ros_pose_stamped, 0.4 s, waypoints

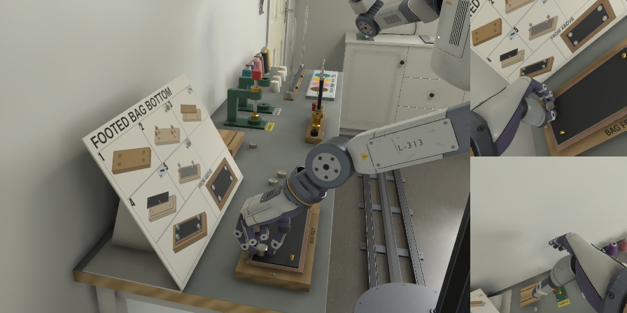R 545 -362 459, 49 66 -57, 75 -65 -11, 96, tips 15 -12 123, 21 106 124, 4 106 125, -13 107 122, -28 104 102. L 556 421 42, 0 1 -100, -97 24 0, 15, tips 15 -32 124, 24 -61 125, 6 -62 125, -10 -42 56, -22 -41 51. Base. Camera 576 1036 515, 5 -90 -43, -100 -6 2
right_pose: {position: {x: 0.5445, y: -0.3621, z: 0.4585}, orientation: {x: -0.817, y: -0.344, z: -0.399, w: 0.233}}
right_gripper: {position: 0.0960}
right_thumb: {thumb_x: 0.0149, thumb_y: -0.0120, thumb_z: 0.1231}
right_index: {index_x: 0.0211, index_y: 0.1056, index_z: 0.1242}
right_middle: {middle_x: 0.0039, middle_y: 0.1063, middle_z: 0.1253}
right_ring: {ring_x: -0.0125, ring_y: 0.1067, ring_z: 0.1216}
right_little: {little_x: -0.0281, little_y: 0.1044, little_z: 0.1022}
left_pose: {position: {x: 0.5564, y: 0.4208, z: 0.0418}, orientation: {x: -0.618, y: 0.786, z: 0.002, w: 0.003}}
left_gripper: {position: 0.0149}
left_thumb: {thumb_x: 0.0148, thumb_y: -0.0319, thumb_z: 0.1238}
left_index: {index_x: 0.0239, index_y: -0.0612, index_z: 0.1254}
left_middle: {middle_x: 0.0064, middle_y: -0.0624, middle_z: 0.1246}
left_ring: {ring_x: -0.0102, ring_y: -0.0422, ring_z: 0.0561}
left_little: {little_x: -0.0218, little_y: -0.0412, little_z: 0.0511}
base: {forward: 0.0000, left: 0.0000, turn_left: 0.000}

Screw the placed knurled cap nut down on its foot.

right_pose: {position: {x: 0.5441, y: -0.3617, z: 0.4588}, orientation: {x: -0.815, y: -0.350, z: -0.396, w: 0.236}}
left_pose: {position: {x: 0.5575, y: 0.4230, z: 0.0426}, orientation: {x: -0.443, y: 0.897, z: 0.003, w: 0.001}}
left_gripper: {position: 0.0003}
left_thumb: {thumb_x: 0.0148, thumb_y: -0.0429, thumb_z: 0.1208}
left_index: {index_x: 0.0229, index_y: -0.0542, index_z: 0.1234}
left_middle: {middle_x: 0.0065, middle_y: -0.0570, middle_z: 0.1227}
left_ring: {ring_x: -0.0101, ring_y: -0.0432, ring_z: 0.0556}
left_little: {little_x: -0.0209, little_y: -0.0402, little_z: 0.0514}
base: {forward: 0.0002, left: 0.0006, turn_left: 0.000}
